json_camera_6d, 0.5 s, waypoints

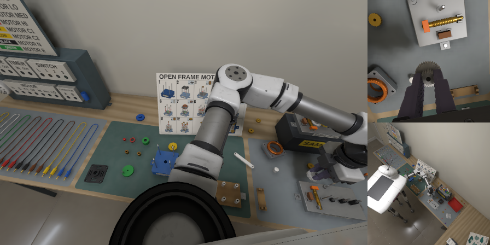R 453 175 524, -1 62 79, -14 78 -61, 15. Base. Head -9 52. Camera 664, 0 -61 -79
{"arm": {"position": [0.453, 0.175, 0.524], "rotation": [0.990, 0.113, -0.079, -0.138, 0.779, -0.612], "gripper": 0.015}, "base": [0.000, 0.000, 0.000], "head": [-0.150, 0.909]}

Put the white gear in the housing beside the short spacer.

{"arm": {"position": [0.530, 0.233, 0.511], "rotation": [0.988, 0.120, -0.096, -0.153, 0.778, -0.609], "gripper": 0.000}, "base": [0.000, 0.000, 0.000], "head": [-0.151, 0.909]}
